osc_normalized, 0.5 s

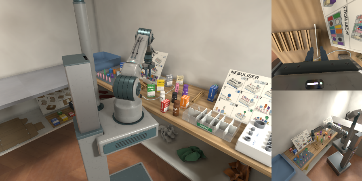R 462 514 900, 0 0 -100, 99 10 1, 22. Base. Camera -185 -644 1450, 37 81 -46, 91 -42 -2

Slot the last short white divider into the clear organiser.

[0.008, -0.029, -0.091, 0.000, 0.000, 0.000, 0.60, 0.000, 0.000, 0.000]
